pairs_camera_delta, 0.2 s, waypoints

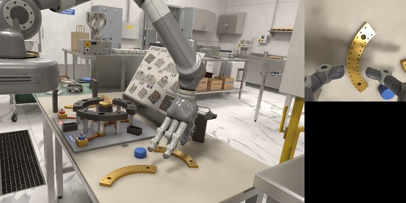R 93 157 840, -13 97 20, -61 8 -79, 40, tips 0 -33 158, 30 122 159, 0 31 160, -30 123 159. Base. Camera 405, 8 -96 -27

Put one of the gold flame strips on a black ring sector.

position x=-1 y=+25 z=+6 rotation rx=+0.0 ry=+0.1 rz=-0.2 thumb thumb_x=+0 thumb_y=+0 thumb_z=+0 index index_x=+0 index_y=+4 index_z=-4 middle middle_x=+0 middle_y=+0 middle_z=+0 ring ring_x=+0 ring_y=+2 ring_z=-2 | base forward=+0 left=+0 turn_left=+0.0
